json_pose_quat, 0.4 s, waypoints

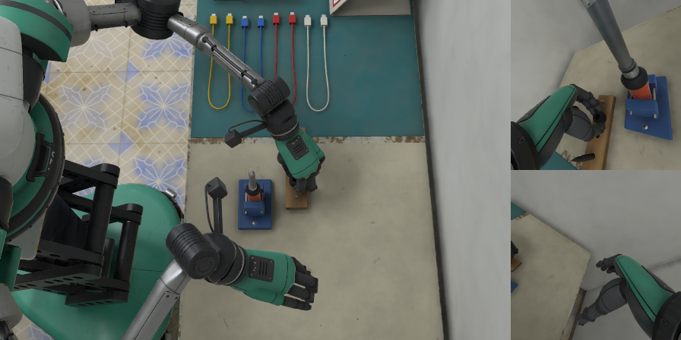R 541 -181 276, 0 0 -100, 100 0 0, 96, tips 15 -12 123, 21 106 124, 4 106 125, -13 107 122, -28 104 102. L 561 87 34, 0 0 -100, -68 74 0, 19, tips 15 -28 124, 24 -62 125, 6 -62 126, -10 -40 63, -21 -39 56. Camera 578 -421 1347, -7 37 -93, 99 10 -4
{"right": {"position": [0.541, -0.181, 0.276], "rotation": [0.000, -0.707, -0.707, 0.000], "gripper": 0.096, "thumb": [0.015, -0.012, 0.123], "index": [0.021, 0.106, 0.124], "middle": [0.004, 0.106, 0.125], "ring": [-0.013, 0.107, 0.122], "little": [-0.028, 0.104, 0.102]}, "left": {"position": [0.561, 0.087, 0.034], "rotation": [0.001, 0.362, -0.932, 0.002], "gripper": 0.019, "thumb": [0.015, -0.028, 0.124], "index": [0.024, -0.062, 0.125], "middle": [0.006, -0.062, 0.126], "ring": [-0.010, -0.040, 0.063], "little": [-0.021, -0.039, 0.056]}}

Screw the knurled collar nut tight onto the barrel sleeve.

{"right": {"position": [0.540, -0.181, 0.276]}, "left": {"position": [0.562, 0.087, 0.067], "gripper": 0.005, "thumb": [0.016, -0.036, 0.122], "index": [0.024, -0.058, 0.124], "middle": [0.006, -0.057, 0.124], "ring": [-0.010, -0.040, 0.059], "little": [-0.021, -0.040, 0.054]}}
